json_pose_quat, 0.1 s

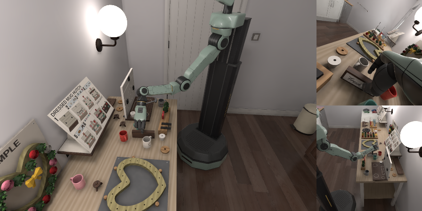R 790 -83 77, 12 10 -99, 77 62 15, 21, tips 20 28 148, 20 84 150, 8 52 89, -13 48 80. Base. Camera 1325 604 896, -58 -58 -58, -71 71 -1
{"arm": {"position": [0.790, -0.083, 0.077], "rotation": [0.032, 0.428, 0.900, 0.070], "gripper": 0.021, "thumb": [0.020, 0.028, 0.148], "index": [0.020, 0.084, 0.150], "middle": [0.008, 0.052, 0.089], "ring": [-0.013, 0.048, 0.080]}, "base": [0.000, 0.000, 0.000]}

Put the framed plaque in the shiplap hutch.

{"arm": {"position": [0.790, -0.084, 0.076], "rotation": [0.032, 0.420, 0.904, 0.070], "ring": [-0.013, 0.048, 0.079]}}
